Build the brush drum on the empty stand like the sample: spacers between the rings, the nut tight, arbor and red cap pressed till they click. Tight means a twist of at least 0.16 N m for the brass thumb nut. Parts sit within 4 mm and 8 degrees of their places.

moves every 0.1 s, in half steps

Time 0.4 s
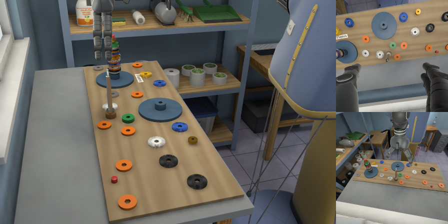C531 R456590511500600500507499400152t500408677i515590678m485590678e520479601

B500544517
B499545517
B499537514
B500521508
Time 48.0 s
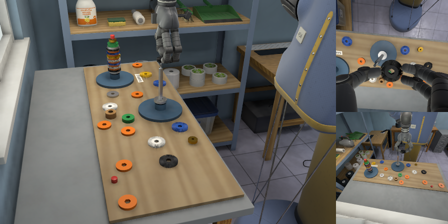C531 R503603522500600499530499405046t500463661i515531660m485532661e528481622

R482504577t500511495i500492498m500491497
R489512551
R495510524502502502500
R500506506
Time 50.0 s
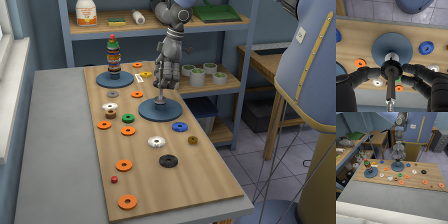C531 R500635532474596492530500405046t500463660i515532661m485532661e522499633

R504572498495500514500e470556502
R502558498m500497499e476548499
R502534498
R502514498
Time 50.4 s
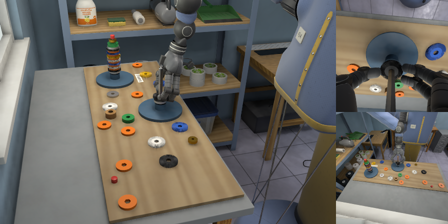C531 R500646532471595491530500405046t500463660i515532661m485532661e517507632

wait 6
R502498496
hold
hold
Rt500503499i500498500m500498499
R502496498t500501500i500499500m500499500
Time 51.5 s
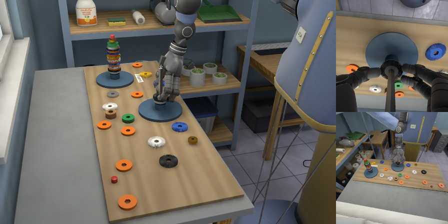C531 R500646532471595491530500405046t500463660i515532661m485532661e517508632

R502494498t500499501i500501500m500501500
R502490498t500498503i500503500m500503500
R504474498t500498503
R504452498t500501500i500504502m500504502
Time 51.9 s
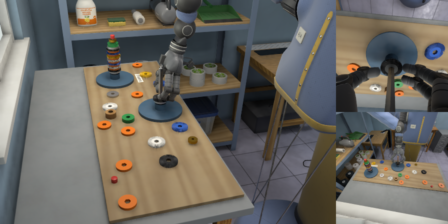C531 R500644532471595491530500405050t500461663i515534661m485534661e518507632

R502422498502500496500e535452518
R500398500503500490500e547436517
R498384498507500480500e549432513
R498382498510500469500e542436504
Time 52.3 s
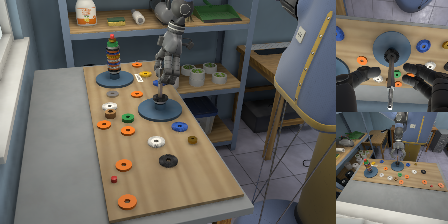C531 R500625532477597493530500405051t500463661i515536663m485536663e526494635

R498382496510500465500e533442488
R495388486510500467500e522446471
R491426450509502475500e491464438
R485470411e463482406
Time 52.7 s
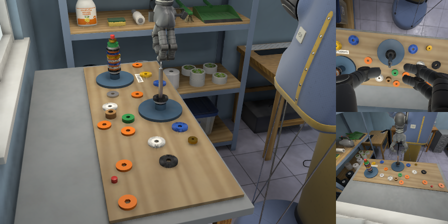C531 R500604528498600499530500405051t500463661i515536663m485536663e531483629

R482508387502504496500e446500393
R482524385e446510393
R484532391500504500500e448520399
R484536391e450528399
